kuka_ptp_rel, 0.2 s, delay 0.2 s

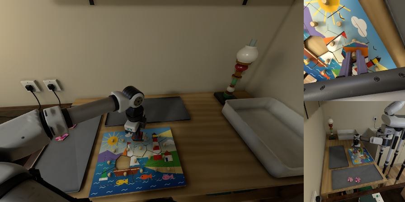R joints -88 107 87 128 75 81 -122, 587 146 78, 0 0 -100, 99 -12 0, 11. Torso joints 557. Base. Camera 255 15 560, 77 14 -62, 18 -98 0

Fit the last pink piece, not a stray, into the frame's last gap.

PTP_REL {A1 -7.85, A2 -0.48, A3 -0.75, A4 4.03, A5 0.57, A6 -0.59, A7 0.64}
GRIP(0.0)
